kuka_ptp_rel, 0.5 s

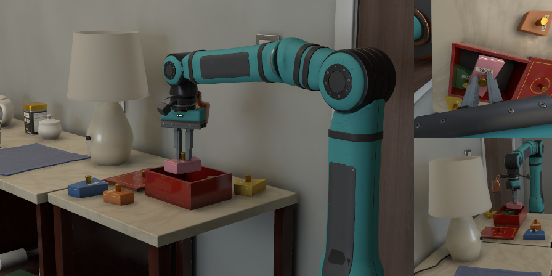R joints -12 -6 103 0 83 61, 586 115 126, 0 0 -100, 75 66 0, 17. Camera -1001 884 540, 87 -46 -21, -47 -88 0

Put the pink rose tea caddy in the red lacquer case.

PTP_REL {A1 0.14, A2 0.03, A3 1.05, A4 -0.01, A5 -1.10, A6 0.43}
GRIP(0.0)
